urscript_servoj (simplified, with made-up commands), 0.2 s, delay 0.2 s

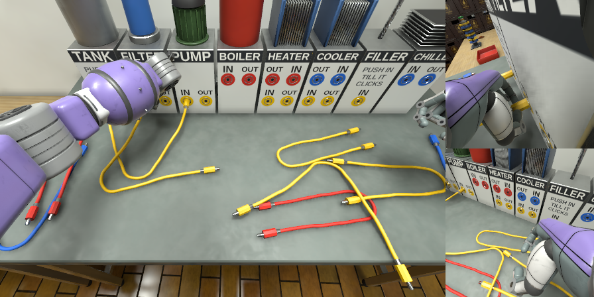R joints 73 90 -53 94 117 -65 -1, 417 -402 193, -26 41 -87, 96 17 -20, 16, tips 17 25 106, 17 69 108, 7 44 74, -10 41 66. L joints 87 19 -74 53 27 -88 128, 668 245 41, 32 -1 -95, -5 -100 -1, 0, tips 16 -39 103, 18 -63 107, 6 -45 63, -10 -43 56. Torso joints 469. Base. Head 0 52. Camera 141 1 500, 62 0 -79, 0 -100 0
right: servoj([1.2713, 1.5691, -0.9285, 1.6332, 2.0382, -1.1335, -0.0232])
right: rq_move(212)
right: set_thumb([0.017, 0.025, 0.106])
right: set_index([0.017, 0.069, 0.108])
right: set_middle([0.007, 0.044, 0.074])
right: set_ring([-0.010, 0.041, 0.066])
left: servoj([1.5234, 0.3364, -1.2911, 0.9204, 0.4635, -1.5373, 2.2418])
left: rq_move(255)
left: set_thumb([0.016, -0.039, 0.103])
left: set_index([0.018, -0.063, 0.107])
left: set_middle([0.006, -0.045, 0.063])
left: set_ring([-0.010, -0.043, 0.056])
set_torso([0.469])
set_base([0.000, 0.000, 0.0000])
set_head([0.0001, 0.9063])

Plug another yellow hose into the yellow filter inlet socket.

right: servoj([1.2713, 1.5597, -0.9285, 1.6209, 2.0354, -1.1383, -0.0265])
right: set_thumb([0.016, 0.025, 0.106])
right: set_index([0.016, 0.070, 0.107])
left: servoj([1.5264, 0.3302, -1.2925, 0.9138, 0.4580, -1.5155, 2.2257])
left: set_thumb([0.021, -0.060, 0.089])
left: set_index([0.023, -0.037, 0.090])
left: set_ring([-0.010, -0.043, 0.055])
set_base([0.000, 0.000, -0.0009])
set_head([0.0025, 0.9059])
